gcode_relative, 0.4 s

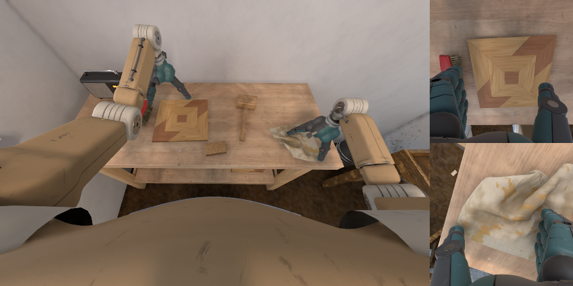R 454 -490 905, 0 0 -100, 90 44 0, 156, tips 0 -97 180, 43 94 183, 14 94 183, -14 94 183, -43 94 183. L 653 241 1037, 0 0 -100, 0 -100 0, 156, tips 0 97 180, 43 -93 183, 14 -93 183, -14 -93 183, -43 -93 183. Camera 85 -1 1571, 48 1 -88, 1 -100 0

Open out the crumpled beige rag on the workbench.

T1 G91 G1 X-15.7 Y2.3 Z0.2 A-0.3 B-0.4 C14.8 S156.4
T1 M100 (thumb) 0.0 1.3 0.1
T2 G91 G1 X0.0 Y-0.1 Z0.0
